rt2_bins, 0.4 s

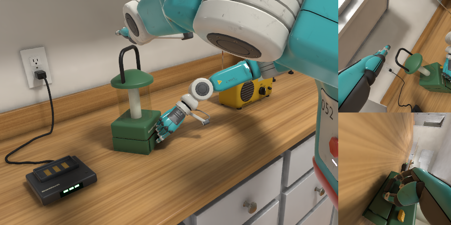R 388 -263 24, 64 -20 -74, 30 95 0, 15, tips 9 13 82, 10 47 83, 4 29 42, -6 27 37, -14 27 34. L 394 -147 268, 19 -45 -87, -34 81 -48, 17, tips 37 -69 49, 17 -94 65, 4 -98 71, -11 -95 64, -26 -82 56. Camera 280 430 390, 11 -92 -39, -99 -9 -7

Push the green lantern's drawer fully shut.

0 136 82 128 128 127 116 255 128 128 128 128 128 128 128 128 128 128 128 128 128 128 128 118 150 138 128 128 128 178 128 128 128 128 128 128 128 127 127 128 128 128 128 128 128
